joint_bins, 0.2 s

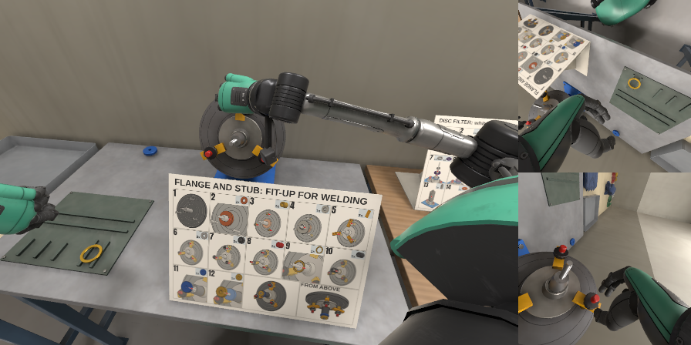R joints 58 69 -54 124 24 -53 -8, 562 -258 327, 74 -50 -45, 58 81 7, 30, tips 15 24 124, 24 69 125, 6 69 125, -10 39 65, -21 39 59. L joints 77 66 -76 114 77 -56 -100, 535 204 242, 88 4 -47, 33 67 67, 30, tips 15 -24 124, 23 -69 125, 7 -69 125, -10 -40 66, -21 -39 60. Torso joints 366. Base. Head -29 40. Camera 86 -41 565, 65 -37 -66, -49 -87 1

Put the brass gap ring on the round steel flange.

124 164 140 135 164 158 138 80 128 128 128 128 128 128 128 128 128 128 129 129 128 128 128 128 128 128 127 128 128 128 81 128 128 128 128 128 128 128 128 128 128 128 128 128 128 128 128 128 128 128 128 128
